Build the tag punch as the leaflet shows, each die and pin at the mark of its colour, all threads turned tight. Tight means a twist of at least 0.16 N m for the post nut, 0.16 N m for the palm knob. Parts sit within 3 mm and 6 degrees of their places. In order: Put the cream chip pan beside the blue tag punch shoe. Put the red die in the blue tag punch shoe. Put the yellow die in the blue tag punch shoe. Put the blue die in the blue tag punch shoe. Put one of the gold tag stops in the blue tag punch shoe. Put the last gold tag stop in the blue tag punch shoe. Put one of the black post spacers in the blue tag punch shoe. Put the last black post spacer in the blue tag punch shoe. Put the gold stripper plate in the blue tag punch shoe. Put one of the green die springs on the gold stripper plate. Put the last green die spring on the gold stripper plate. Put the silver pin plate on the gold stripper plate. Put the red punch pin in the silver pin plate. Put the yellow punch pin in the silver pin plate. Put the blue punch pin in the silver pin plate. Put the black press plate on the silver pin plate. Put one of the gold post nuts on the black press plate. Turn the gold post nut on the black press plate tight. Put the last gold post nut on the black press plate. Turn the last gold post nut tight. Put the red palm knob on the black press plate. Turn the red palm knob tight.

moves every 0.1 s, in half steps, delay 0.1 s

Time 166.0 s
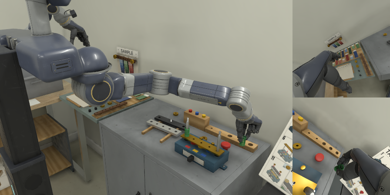C524 R592633450501600500573500568013t515532624i524558626m506562625r490541557l478541551e510581469 L412563560500600499445499416096t515512623i521394624m504394625r487393622l472396602e337560553

R433434485
R426446485
R429460485
R438472485e478490518
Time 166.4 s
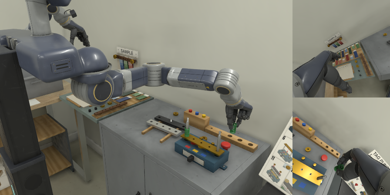C524 R578618448501600500574499568013t515532624i524558626m506562625r490542556l478542551e504575476 L412563560500600499445500416096t515512623i521394624m504394625r487393622l472396602e337560553

R456488489e484490513
R471500493
R486504494
hold
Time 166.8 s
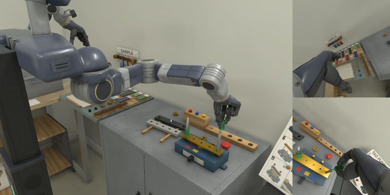C524 R568614446501600500573500568013t515532624i524558626m506562625r490542556l478542551e500574479 L412563560500600499445500416096t515512623i521394624m504394625r487393622l472396602e337560553

hold
hold
hold
Rt501514496m500493497r500501500
hold
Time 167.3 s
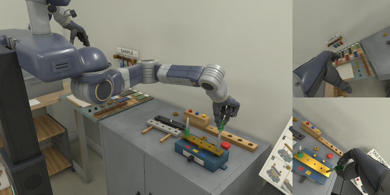C524 R567614446500600500573500568013t515532624i524558626m506562625r490542556l478542551e500574479 L412563560500600499445500416096t515512623i521394624m504394625r487393622l472396602e337560553

hold
R500504500
R498510501
R498516501
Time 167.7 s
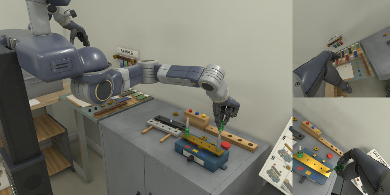C524 R568615446500600500573500568013t515532624i524558626m506562625r490543556l478542551e500574479 L412563560500600499445500416096t515512623i521394624m504394625r487393622l472396602e337560553

R499520498
R499522498
R499524498
R500534496
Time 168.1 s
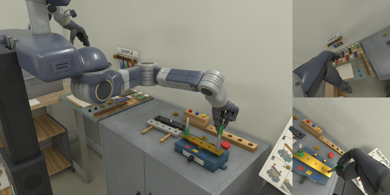C524 R567620447500600500573500568013t515532624i524558626m506562625r490543556l478542551e499577480 L412563560500600499445500416096t515512623i521394624m504394625r487393622l472396602e337560553

R501544497
R499548498e494516501
R499546498
R498546496
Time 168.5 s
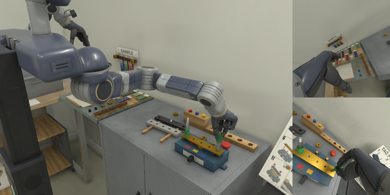C524 R568630446500600500573500568013t515532624i524558626m506562625r490543556l478542551e498581479 L412563560500600499445500416096t515512623i521394624m504394625r487393622l472396602e337560553

R498544496
R499532498
R499518498
R499508498
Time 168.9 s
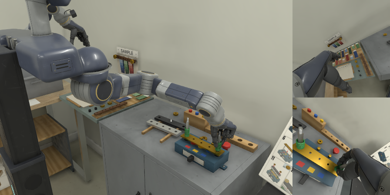C524 R567638446500600500573500568013t515532624i524558626m506562625r490543556l478542551e497586479 L412563560500600499445500416096t515512623i521394624m504394625r487393622l472396602e337560553

hold
R499500498
hold
Ri499493498
hold
Rt501511497i499495499m500495498
Rt500504499i499498499m500498499
Rt500499500i500501500m500501500
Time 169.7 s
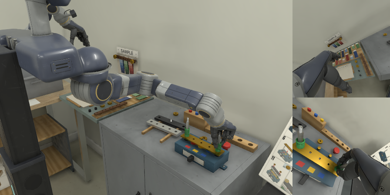C524 R567639446500600500573500568013t515532624i524558626m506562625r490543556l478542551e497587479 L412563560500600499445500416096t515512623i521394624m504394625r487393622l472396602e337560553

Rt500498500i500502500m500502500
Rt500497500i500504500m500503500
Rt500496500i500504500m500504500
Rt500494500i500509500m500506500r500499502l500499503
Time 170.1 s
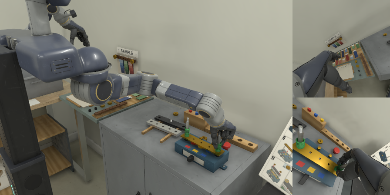C524 R567639446500600500573500568018t514529625i524560626m507564625r490543556l478542551e497587479 L412563560500600499445500416096t515512623i521394624m504394625r487393622l472396602e337560553

Rt501496500m500504500r500498506
Rr500499504l501498506
Rr500499503l501499503
Rr500498503l500500502
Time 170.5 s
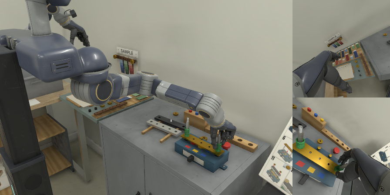C524 R567639446500600500573500568029t515524625i524568626m507569625r490541561l478540554e497587479 L412563560500600499445500416096t515512623i521394624m504394625r487393622l472396602e337560553

Rr500498504l500500502
hold
Rr500500502
Rr500501501l500500502
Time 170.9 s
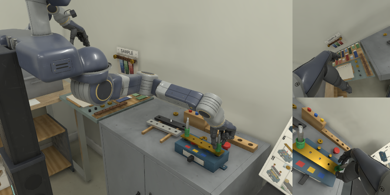C524 R567639446500600500573500568030t515524625i524569626m507569625r490539565l478540558e497587479 L412563560500600499445500416096t515512623i521394624m504394625r487393622l472396602e337560553

R499496498r500501501
R499476498
R497452499t500497500i500503499m500504500e505474504
R491432509t500490500i500511499m500511500l501499501e496462514
R480422522t500490500e483460520
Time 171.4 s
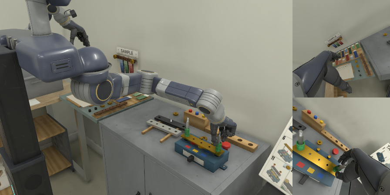C524 R567634447500600500573500568031t515524625i524569626m507570625r490540566l478540559e497584479 L412563560500600499445500416096t515512623i521394624m504394625r487393622l472396602e337560553

R463432545500498500500e458468531
R449452566501496502500e433480540
R440472579501496502500e415490540
R437488583500496500500e405500534
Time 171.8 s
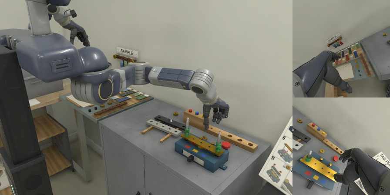C524 R560619457500600500572500569051t515514625i524580625m507580625r490540566l479539560e488577486 L412563560500600499445500416096t515512623i521394624m504394625r487393622l472396602e337560553

R437496581500496500500e400504528
R437498581e398508517
R437500581501496502500e397508511
R437500581e402504502
